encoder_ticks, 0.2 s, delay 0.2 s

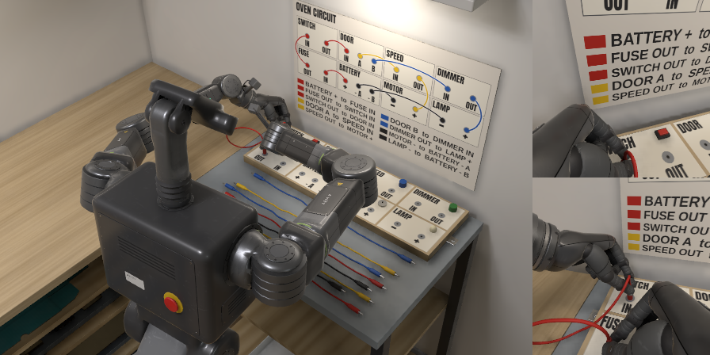R joints 91 0 -101 72 44 -45 117, 589 190 61, 7 62 -78, 99 -13 -2, 0, tips 20 32 126, 17 47 124, 7 44 66, -10 41 59, -22 41 54. L joints 74 35 -61 55 96 -51 10, 683 190 59, -9 -59 -80, -99 13 1, 0, tips 17 -39 125, 16 -55 125, 7 -44 67, -10 -42 59, -22 -40 54. Torso joints 226. Base. Camera -581 -671 1186, 61 45 -65, 56 -82 -5
3082,2050,901,2872,2543,1534,3380,0,20,32,126,17,47,124,7,44,66,-10,41,59,-22,41,54,2887,2442,1353,2676,3144,1471,2167,0,17,-39,125,16,-55,125,7,-44,67,-10,-42,59,-22,-40,54,226,0,0,2048

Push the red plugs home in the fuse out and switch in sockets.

3076,2044,895,2867,2543,1530,3378,0,19,36,125,18,47,124,7,44,66,-10,42,59,-21,40,55,2884,2441,1349,2675,3139,1467,2169,0,15,-44,123,17,-51,124,6,-44,68,-10,-42,59,-21,-41,55,225,0,0,2048
